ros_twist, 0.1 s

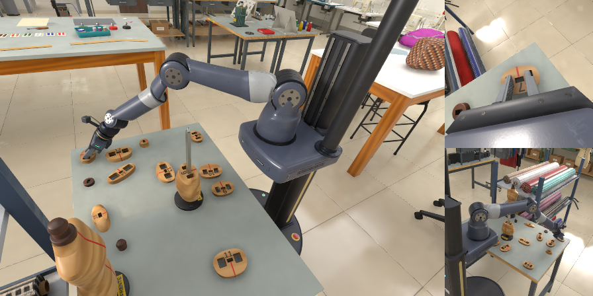R 727 -367 764, 64 -18 -74, -27 -96 0, 27. Base. Camera 585 499 1448, -40 -65 -65, -89 45 9

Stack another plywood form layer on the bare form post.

twist: {linear: {x: -0.005, y: 0.003, z: 0.114}, angular: {x: 0.02, y: 0.03, z: 0.09}}
gripper: {position: 0.000}
cmd_vel: {linear: {x: 0.000, y: 0.000}, angular: {z: 0.00}}
